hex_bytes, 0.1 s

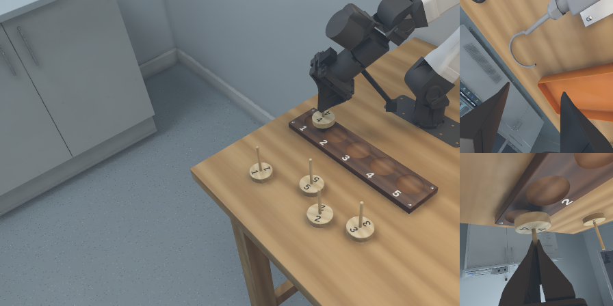R 108 651 806, -70 70 14, -19 1 -98, 5. L 467 592 164, -48 83 -28, 88 42 -24, 75. Camera 724, -10 68 73, 99 15 0

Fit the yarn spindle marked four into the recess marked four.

8578C279276E841755FFF800800800800800800000
